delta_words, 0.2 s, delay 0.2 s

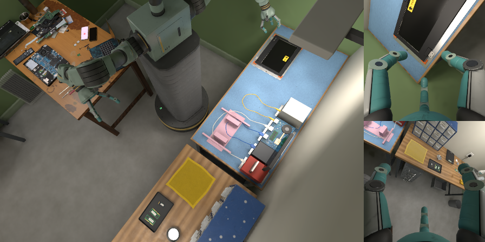R -486 926 373, 52 63 -57, -69 -8 -72, 142, tips 0 -82 147, 71 41 147, -71 41 147. L 505 1270 1111, 45 82 -35, -86 28 -42, 80, tips 0 48 147, 41 -24 147, -41 -24 147. Base. Camera 1379, -10 94 32, 99 11 0

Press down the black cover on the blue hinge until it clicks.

R left 1 tipaway 0 L left 34 up 48 away 29 tipaway 0 open 2t500501500i501499500m499499500 B500500500
